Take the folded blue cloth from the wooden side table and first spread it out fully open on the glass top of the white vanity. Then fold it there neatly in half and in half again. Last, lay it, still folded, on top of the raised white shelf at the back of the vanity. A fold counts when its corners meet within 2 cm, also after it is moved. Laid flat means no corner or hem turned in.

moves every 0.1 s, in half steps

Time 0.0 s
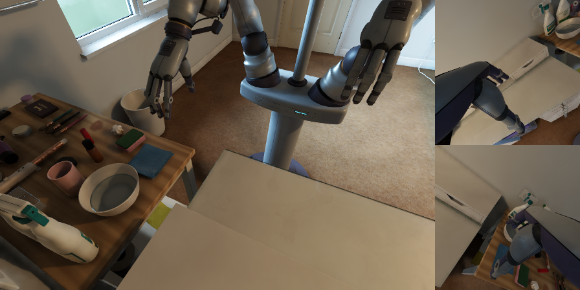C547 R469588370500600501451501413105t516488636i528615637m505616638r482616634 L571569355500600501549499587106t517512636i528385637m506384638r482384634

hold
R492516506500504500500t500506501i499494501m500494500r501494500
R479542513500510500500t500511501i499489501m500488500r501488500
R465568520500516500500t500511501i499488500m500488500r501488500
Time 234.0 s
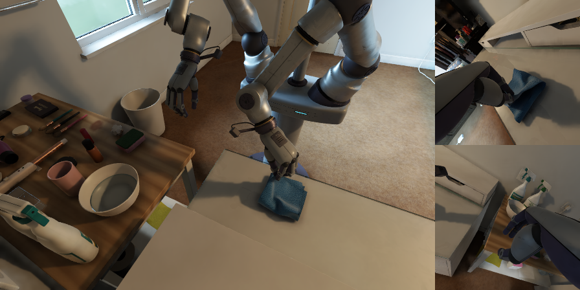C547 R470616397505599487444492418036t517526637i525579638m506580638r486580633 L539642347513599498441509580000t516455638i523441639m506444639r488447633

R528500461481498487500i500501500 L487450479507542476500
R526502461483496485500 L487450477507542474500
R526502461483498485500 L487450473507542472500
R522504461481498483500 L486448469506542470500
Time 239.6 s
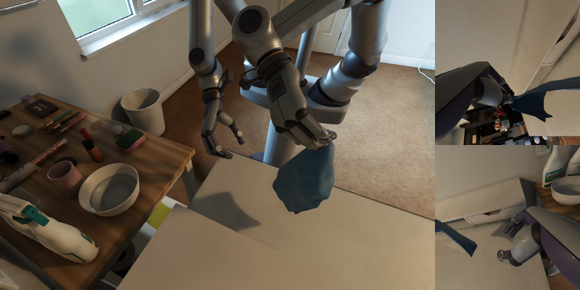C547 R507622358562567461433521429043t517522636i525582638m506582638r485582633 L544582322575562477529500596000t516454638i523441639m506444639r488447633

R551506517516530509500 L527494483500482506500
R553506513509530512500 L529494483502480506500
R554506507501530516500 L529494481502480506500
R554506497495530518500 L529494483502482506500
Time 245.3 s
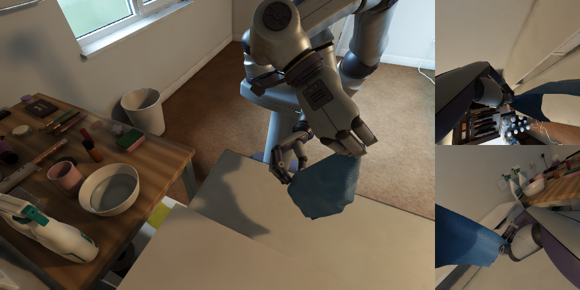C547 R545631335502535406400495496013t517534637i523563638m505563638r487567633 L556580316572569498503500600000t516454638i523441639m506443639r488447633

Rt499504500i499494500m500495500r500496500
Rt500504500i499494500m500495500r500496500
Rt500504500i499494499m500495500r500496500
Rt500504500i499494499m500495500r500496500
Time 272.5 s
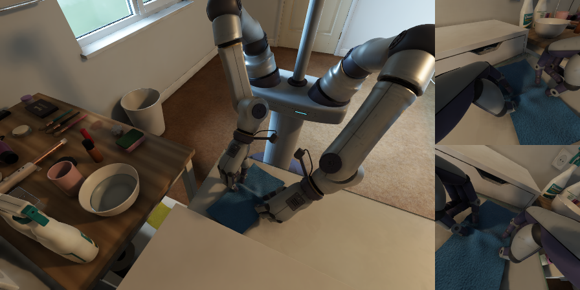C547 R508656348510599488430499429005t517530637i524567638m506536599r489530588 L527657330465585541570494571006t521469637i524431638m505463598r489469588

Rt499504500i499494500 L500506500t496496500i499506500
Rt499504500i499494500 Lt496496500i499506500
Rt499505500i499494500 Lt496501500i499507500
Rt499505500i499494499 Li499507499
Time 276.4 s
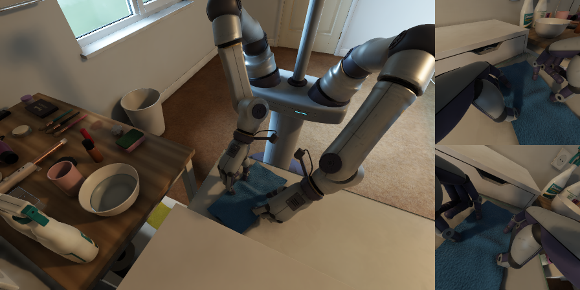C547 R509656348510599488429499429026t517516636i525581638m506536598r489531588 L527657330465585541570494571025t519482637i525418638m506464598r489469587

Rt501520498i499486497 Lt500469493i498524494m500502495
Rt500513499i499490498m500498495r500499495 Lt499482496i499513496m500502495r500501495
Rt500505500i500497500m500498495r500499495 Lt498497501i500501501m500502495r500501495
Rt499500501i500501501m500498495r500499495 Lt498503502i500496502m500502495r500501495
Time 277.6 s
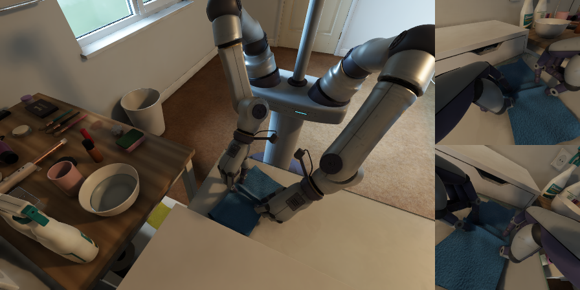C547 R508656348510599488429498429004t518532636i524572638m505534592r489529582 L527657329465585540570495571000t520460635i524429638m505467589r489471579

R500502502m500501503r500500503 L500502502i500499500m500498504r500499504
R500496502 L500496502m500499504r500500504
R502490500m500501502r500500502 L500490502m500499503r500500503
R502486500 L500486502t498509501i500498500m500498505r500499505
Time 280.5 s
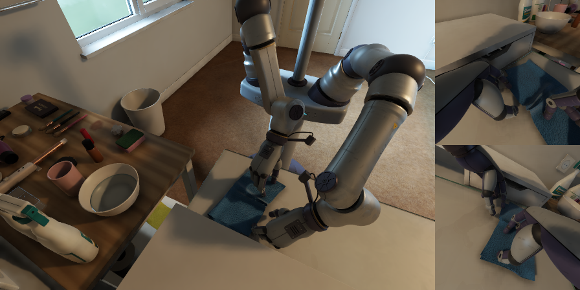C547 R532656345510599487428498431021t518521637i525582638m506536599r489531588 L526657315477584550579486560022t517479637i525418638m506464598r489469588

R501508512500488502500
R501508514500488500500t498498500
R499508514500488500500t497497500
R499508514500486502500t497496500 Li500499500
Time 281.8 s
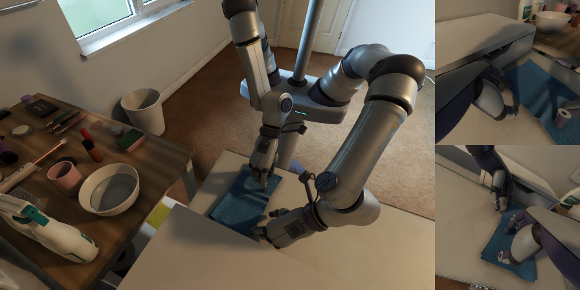C547 R533656351512599490444498417022t517520637i525582638m505536599r489531588 L526657315477584550579486560022t517480637i525418638m506464598r489469588

R500508508500494500500
R499508512500490502500
R499508514500488502500t497497499
R499508516500488500500
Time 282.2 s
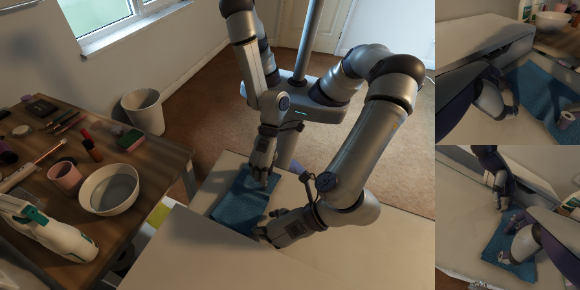C547 R533656352512599490449498414023t516520637i525582638m506536599r489531588 L526657315477584550579486560022t517480637i525418638m505464598r489469588

R499508514500488500500
R497506514500486502500
R497506514500486502500 Li500499501
R497506512500488500500
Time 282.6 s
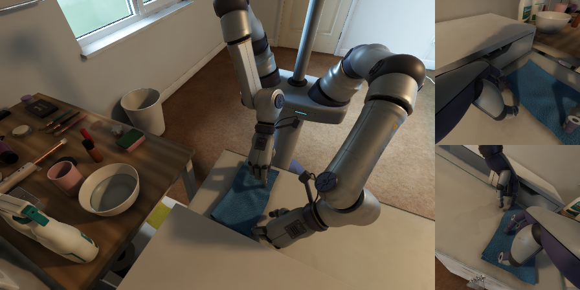C547 R532656355513599491457498410023t515519636i525582638m505536599r489531588 L526657315477584549579486560022t517480637i525418638m506464598r489469588

R500506508500492500500t498498501
Rt499498501
R500506504t499498501
Rt499498500
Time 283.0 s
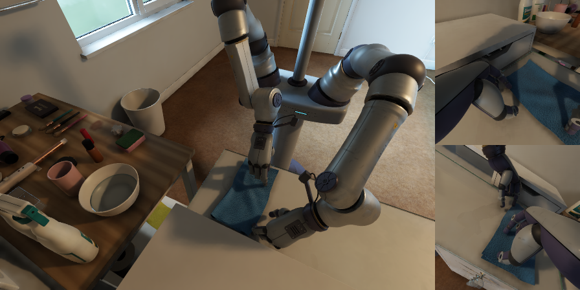C547 R532656356513599492460498408022t516520637i525582638m505536599r489531588 L526657315477584549579486560022t517480637i525419639m505464598r489469588

Rt500501500i500498500 Lt500498500i500501500
R500498502t501504500i500497500m500500499 L502496504
R498488500t500502500i500499500m500501500 L504486506
R492478498t501505499i500496499m500500499r500500499 L501478510500498500500
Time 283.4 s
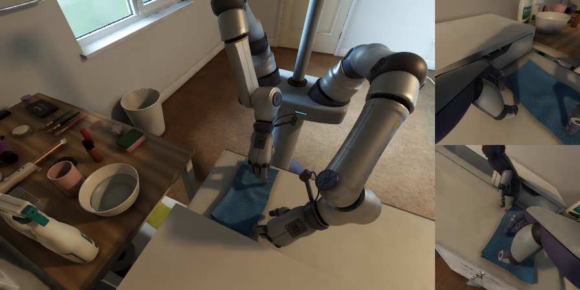C547 R532655356513599492460498408019t517523637i525580638m505537598r489531588 L526655316477584550579486560020t517478637i525419639m505464598r489469588

R484474495500502500500t500499500i500501500m500500501r500500501 L501478514498494500500
R472480491500504500500t500499500i500501500r500500501 L503482520498490502500
R463488488500504502500 L503488524498486504500
R457490488500504502500 L503490528498482504500
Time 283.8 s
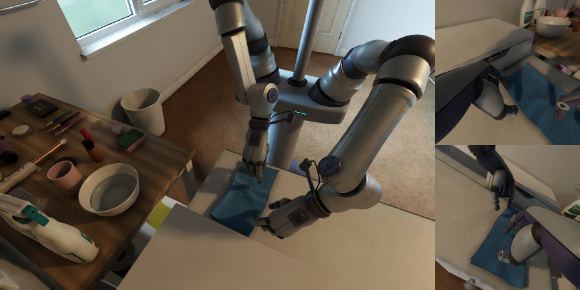C547 R526650354513599492458498409019t517523637i525580638m505537599r489530589 L527652320472584546574488566020t517478637i525420639m505464598r489469588

R457490486502506502500 L504490530500480504500
R457490486502506502500 L504490532500480504500
R461492488500506502500 L504492530498482504500
R457492486500506502500 L504490532498482506500
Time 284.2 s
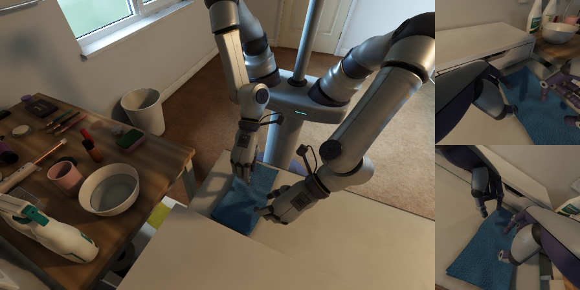C547 R517648351511599492454498411019t517523637i525580638m506537599r489530589 L527650326463584540564491577020t517478637i525420639m505464598r489469588

R459492486500504500500 L504490530498482506500
R459490488500504500500 L503492528498482504500
R463492488502506502500 L503492524500484504500
R471494488 L503494520500488504500
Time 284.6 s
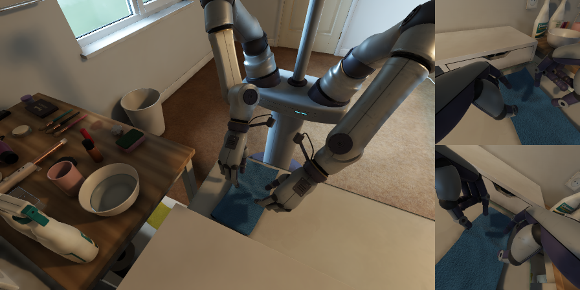C547 R508647348510599493451499413019t517523637i525580638m505537599r489530589 L528648332456583534553494585020t517478637i525420639m505464598r489469588

R476496493500502502500 L501496514500492502500
R486498497 L500498508500496500500
hold
hold
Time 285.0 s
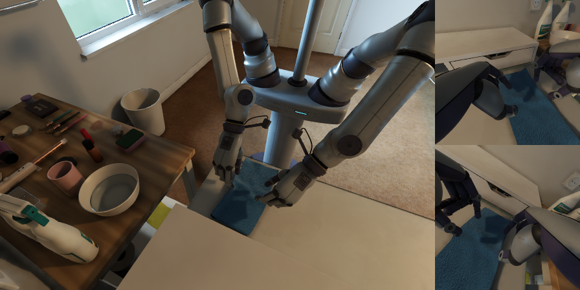C547 R505646347510599493451498413019t517523637i525580638m506537599r489530589 L528647334454583531550495587020t517478637i525420639m506464598r489469588

hold
R500516500 L500516502500498500500
R500534498502498498500 L500534504
R498538498 L500540502500498500500
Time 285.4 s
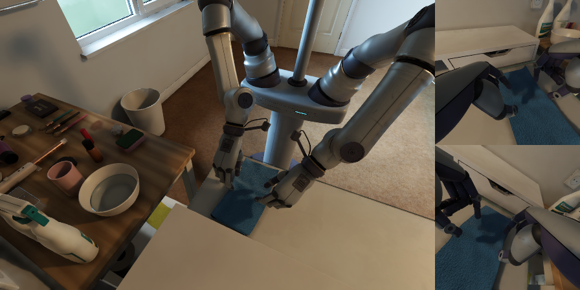C547 R505650347510599493451499413019t517523637i525580638m505537599r489530589 L528651335454583531549494587020t517478637i525420639m506464598r489469588

R500534500500498500500 L500534500
R500528500 L500530500500498500500
R500522500 L500522500
R500512500
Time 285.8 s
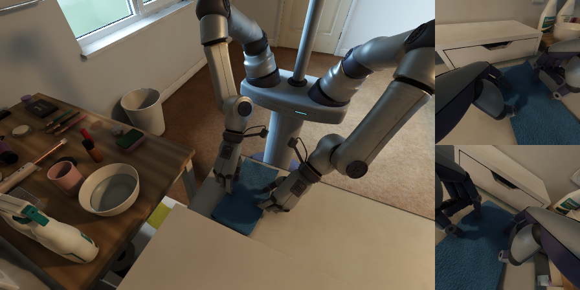C547 R505656347510599493452499412019t517523637i525580638m505537599r489530589 L528657335454583531548494588020t518478637i525420639m506464598r489469588

L502504500
Lt498501500
Lt497501499
Rt500502500i500499500 Lt497498500i499505500
Rt500504500i500496500 Lt498496500i499507499
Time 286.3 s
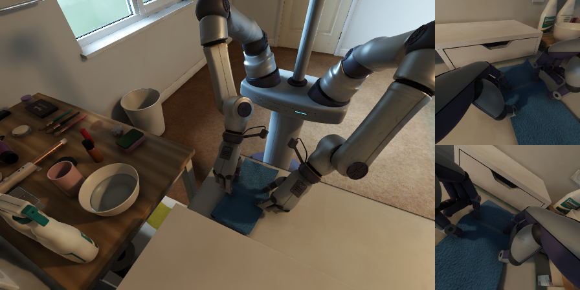C547 R505656347510599493452499412018t517523637i525579638m506537599r489530589 L528657335454583531548494588018t518477637i525422639m505464598r489469588

R500506500 Li499508499
Rt500504500i500497500 L500504498t498495500i499507500
Ri500497500 Lt498496500
Rt499503500i499497500 Lt498495500i500505500
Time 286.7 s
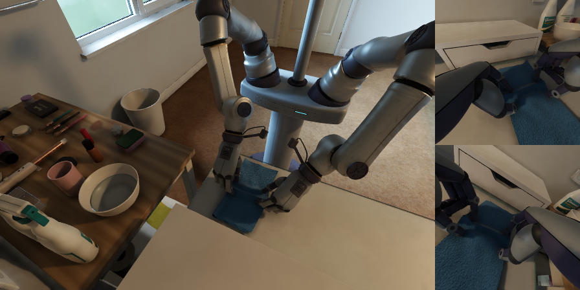C547 R505656347510599493452499412012t517527637i525575638m505537599r489530589 L528657335454583531548494588010t519473637i524430639m505464598r489469588

Rt499503500i500497500 Lt497495500i499506500
Rt499503500i500497500 Lt497494500i499506500
Rt499503500i499497500 Lt497494500i499506500
Rt499504500i499496500 Lt497493499i499507499
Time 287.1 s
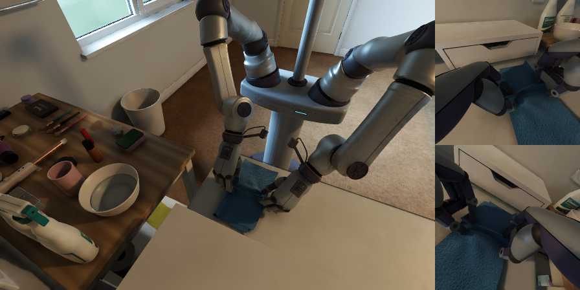C547 R505656347510599493452499412008t517529637i524571638m506537599r489530589 L528657335454583531548494588001t520468638i523437639m505464598r489469588

Lt497493499i500507499
Rt499504500i499496500 Lt497493499i500506499
Rt499504500i499496500 Li500505500
Ri500496500 Lt497494500i500505500
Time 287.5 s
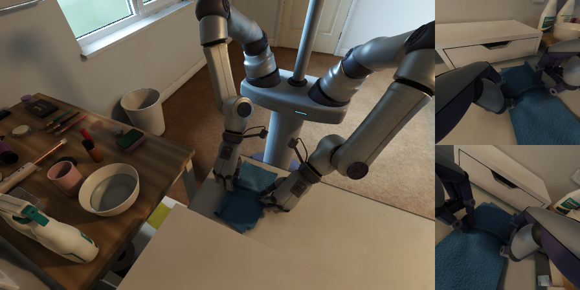C547 R505656347510599493452499412001t517534637i524566638m506537599r489530589 L528657335454583531548494588000t520463637i523443639m506464598r489469588

Rt500504500i500496500 Lt497499500i500506499
Ri500496500 Lt497492498i499508497m500500499
Rt499504500i499495500 Lt498479493i498519491m500502496r500501496
Rt499504500i499495500 Lt500469488i498529485m500502495r500502495
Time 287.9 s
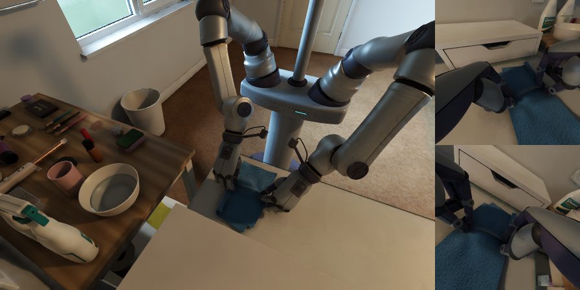C547 R505656347510599493452499412000t517536637i523562638m505537599r489530589 L528657335453583531548494588000t519463638i523446638m506465596r489470586

Rt499504500i499495500 Lt501467486i498530483m500502495r500501495
Rt499505500i499494500 Lm500502495r500501495
Rt499506500i499494499 Lt502469487i498527484m500502495r500501495
Rt499507499i499493498 Lm500502495r500501495
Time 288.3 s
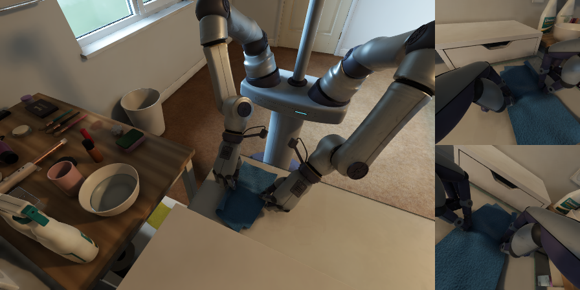C547 R505656347510599493452499412000t518539638i523556638m506537600r489530589 L528657335453583531548494588000t518459637i522450636m506466592r489472579

Rt499508499 Lt502469486i498527483m500502495r500501495
Rt499508499m500499499 Lt502469486i498528483m500502495r500501495
Lm500501495r500500495
Rt499508499 Lm500501495r500500496
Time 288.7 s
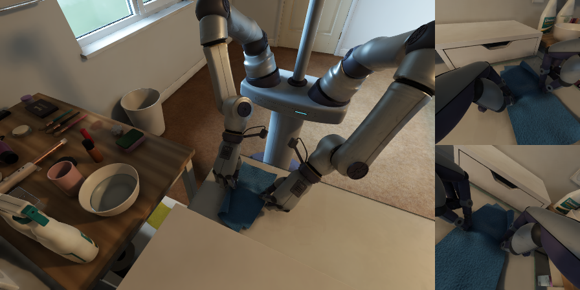C547 R505656347510599493452499412000t518542638i523554638m505537600r489530589 L528657335453583531548494588000t518458637i522450636m506467588r489472573

Rt499509499 Lm500501495r500500497
Ri500499500 Lm500501495
Rt499516494i499489495m500498497r500500497 Lm500501495
R502508500t501527489i498476489m500498495r500498495 Lm500501495
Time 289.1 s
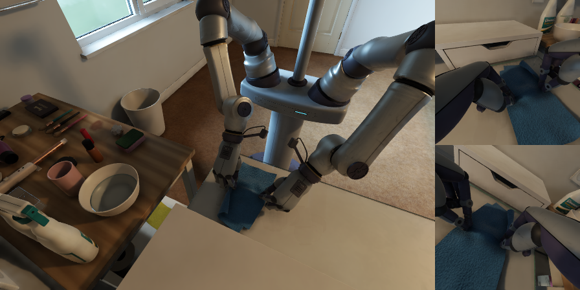C547 R505656347510599493452499412000t518545638i523555638m506537599r489530587 L528657335453583531548494588000t518458637i522450636m506468583r489472571

Rt502534484i497468482r500498495 Lm500500496
Rm500498495r500499495 Lm500500496
Rm500498495r500499495
Rm500498495r500499495
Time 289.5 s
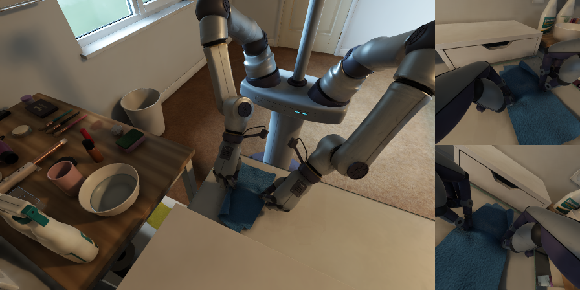C547 R505656347510599493452499412000t516546638i523554638m505537597r489528580 L528657335453583531548494588000t518458637i522450636m506468581r489472571

Rr500499495 Lt502470487i498527484m500500498
Rm500498495r500499495 L500506496t501481492i499515491m500499503r500500504
Rr500499495 L498506494t499499498i501494500m500500508r500499510
Rr500500495 L498506494t498511500i501482502m500498509r500497513
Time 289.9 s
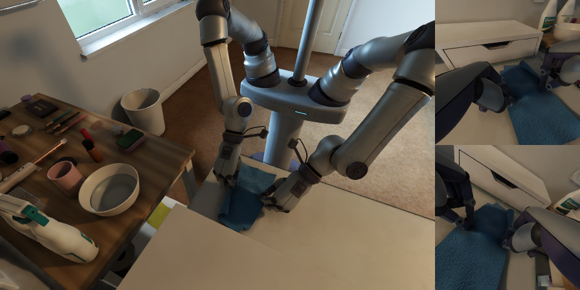C547 R505656347510599493452499412000t516546638i523554638m506537597r489527574 L528657334454583531548494588000t519459636i523445637m506468586r489472578

L496504494t498513501i502481502m500498508r500497511
Rr500501497 L496504494t497514501i501485501r500498508
L498504496t497511501i501490500m500497509
L498504496t496508501i500497500
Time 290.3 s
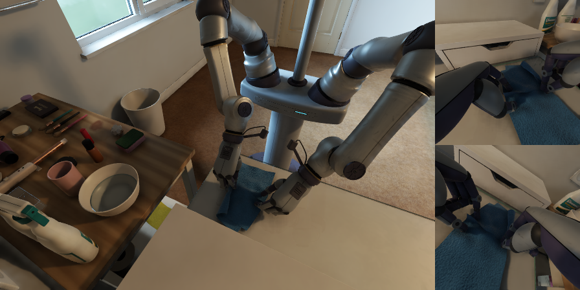C547 R505656347510599493452499412000t516546638i523554638m505537597r489528570 L527657333454583531548494588009t519471636i524426638m506465596r489469588

Rm500498495 L498502496t495506501i500501500m500498505
L498504496i500502500
L498504496t498496499i500503499m500500499r500500499
Lt498489498i499506498m500502495r500501495
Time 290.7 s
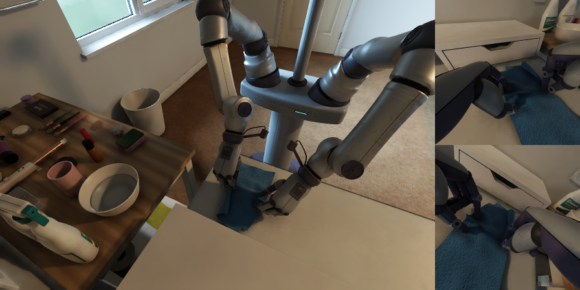C547 R505656347510599493452499412000t516546637i523554638m505537597r489528570 L527657333454583531548494588009t519472637i524429638m506464598r489469587

hold
Lt498490498i499506498m500502495r500501495
Lt498495499m500502495r500501495
Lt498499500i500500501m500502495r500501495
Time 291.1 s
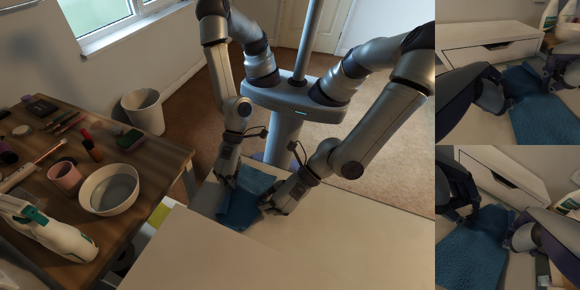C547 R505656347510599493452499412000t516546637i523554638m506537597r489528570 L527657333454583531548494588000t519461635i524436635m506467591r489471580

Lt498503501i500497501m500502495r500501495
Li500497501m500501495r500501495
L500506502506502496500i500498501m500500498r500500499
L500506500510502495500t497503501i500498501m500499502r500500503
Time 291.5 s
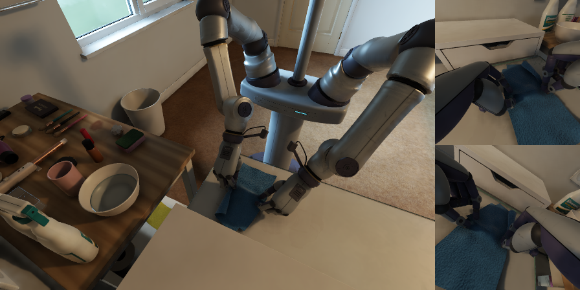C547 R505656347510599493452499412000t516546637i523554638m505537597r489528570 L527657333455583533549491587000t519462635i524433637m506468586r489472576

L498506496t497504501m500498505r500499505
Lm500498505r500499505
Lm500499505r500499504
Li500498501m500499504r500499504
Lm500499503
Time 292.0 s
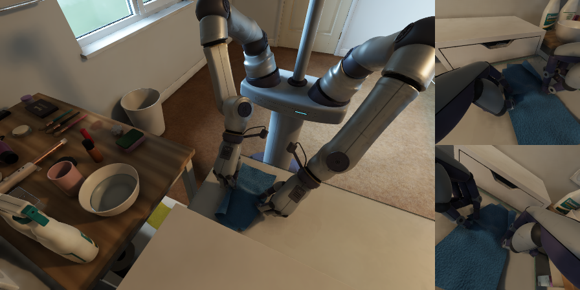C547 R505656347510599493452499412000t516546637i523554638m506537597r489528570 L527657332455583534548490587000t519464636i524433637m505465594r489470584

Rm500498495 Li500497501m500499502r500500502
Lt498507501i501493501m500499502r500500502
Lt497513501i501487501m500499503r500499503
L500506500498498500500t497517501i501484501m500499503r500499503
Lt497516501i501485501
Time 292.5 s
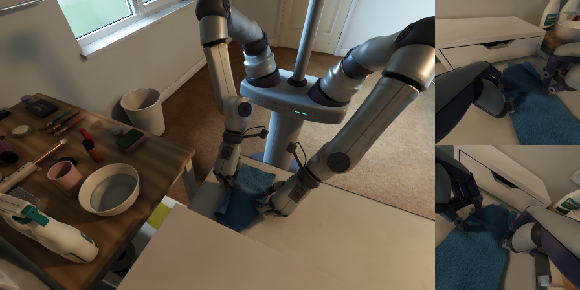C547 R505656347510599493452499412000t516546637i523554638m506538597r489528570 L527657332455583534548491587011t518472636i525425638m506464598r489469587

Lt497513500i501487500
L500506502498500500500t497510500i501489500
Lt498508500
Lt497507500
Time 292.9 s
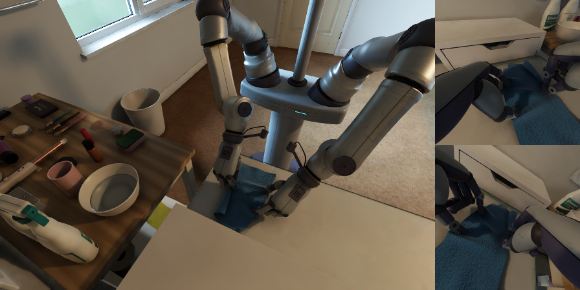C547 R505656347510599493452499412000t516546637i523553638m506538596r489528570 L527657332455583532547492588026t518482636i526415638m505464598r489469588

L500504500
L500504500498502500500t497501500i500497500
Lt499494500i500504500m500501498r500501498
L502504500t499488499i499510499m500502495r500502495
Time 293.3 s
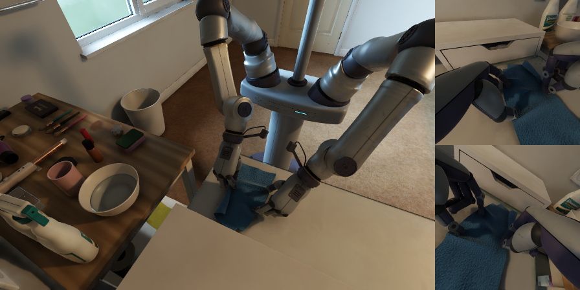C547 R505656347510599493452499412000t516546637i523553638m506538596r489528570 L527657332455583532548492587027t518482636i526414638m505464598r489470588

Lt499484498i499514498m500502495
Lm500502495r500501495
Lt498495500i500503500m500502495r500501495
Lt497500501i500499501m500502495r500501495
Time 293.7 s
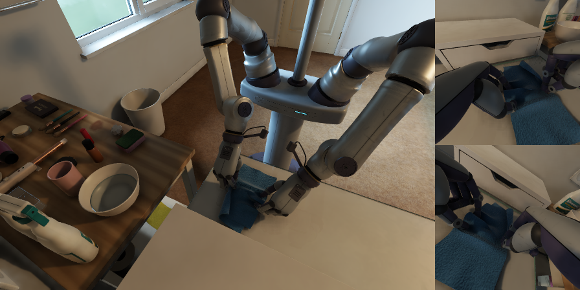C547 R505656347510599493452499412000t516546637i523553638m506538596r489528570 L527658332455583532548492587005t520468635i524427636m505467591r489471581

Lt497502501i500498501m500502495r500501495
Lm500500496r500500496
Li500499501m500499499r500499499
Rt504531485i498471483m500499496 L500500500t497503501i500498501m500498503r500499503
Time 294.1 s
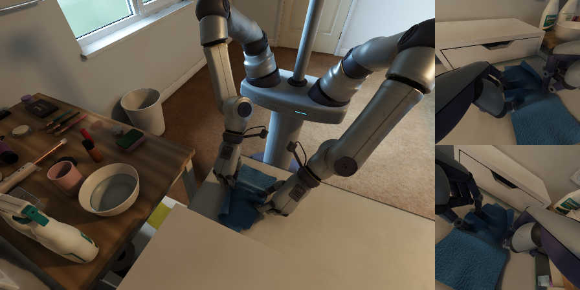C547 R505656347510599493452499412000t516546637i523553638m506538596r489528570 L527657332455583532548492587006t520468636i525425637m506467587r489472576

R500504502t503518491i499484491m500498497r500500505 L500490500m500499505r500499505
R500500502t501496498i501506499m500498500r500501512 L500480498m500499506r500499506
R502498500t501482500i502519501m500499501r500501513 L498470498m500499505r500499505
R502496500i502522501m500500502r500502511 L498466498t499508500i500495500m500497507r500498507
